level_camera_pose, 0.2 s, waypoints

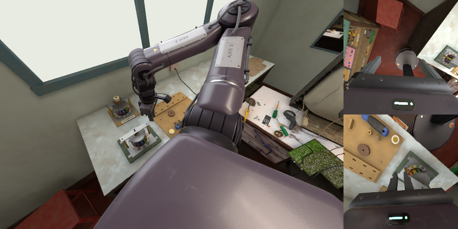R -99 459 360, 0 100 -1, -17 -1 -99, 16. L -474 277 -41, 0 100 0, 45 0 89, 110. Base. Head -63 50. Camera 613, 0 77 64, 100 0 0
R475615340500600499483499401016 L382569240500600500545500589110 B500500500 E500500

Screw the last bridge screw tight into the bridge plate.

R481619343500600500522500402016
